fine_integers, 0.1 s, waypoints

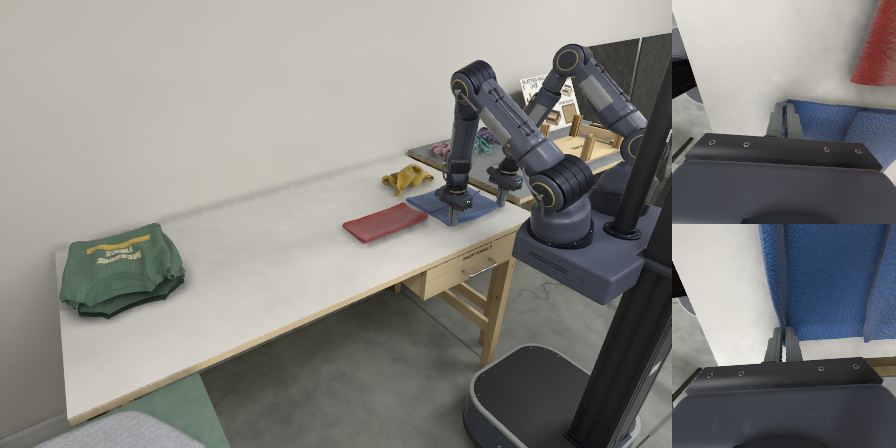R 431 -112 838, 0 5 -100, 100 1 1, 5. L 431 137 838, 1 -6 -100, 100 0 1, 4. Base. Camera -446 1163 1589, 74 -45 -50, -54 -84 -3
43122,-11176,83795,-21932,-22060,-580,514,43148,13710,83806,21889,21866,-518,404,0,0,0

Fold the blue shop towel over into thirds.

43812,-11024,86795,-21872,-22002,-637,637,43839,13862,86806,21914,21929,-515,0,46,-12,3
